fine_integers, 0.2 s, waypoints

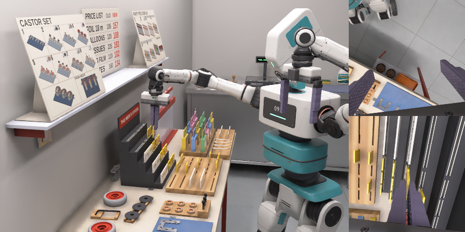R 556 -397 240, 3 -8 -100, 77 -63 7, 4. L 330 300 444, 0 0 -100, 0 100 0, 128. Base. Camera 1277 1258 807, -43 -86 -27, -89 45 -1
55628,-39691,23988,27676,13094,-135,391,32974,30034,44360,-14,31396,-10,12800,0,0,0

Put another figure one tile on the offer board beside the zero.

58187,-41932,23086,27531,13026,-28,0,32974,30002,44365,-15,31408,-19,12800,3,-10,-3
